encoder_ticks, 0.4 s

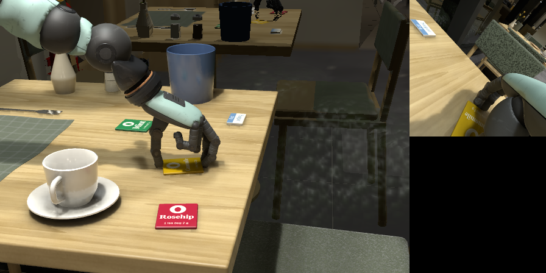R joints -12 4 62 -4 -29 -2, 442 130 765, 0 1 -100, 95 31 0, 66, tips 15 6 124, 24 87 126, 5 87 125, -11 40 63, -27 38 57. Torso joints 462. Camera 671 -748 1170, -19 91 -37, 98 20 -1
1909,2098,2752,1998,1713,2021,66,15,6,124,24,87,126,5,87,125,-11,40,63,-27,38,57,462

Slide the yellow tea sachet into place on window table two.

1799,2058,2797,2181,1704,2142,63,15,8,124,24,87,126,5,86,125,-11,40,63,-27,38,58,462
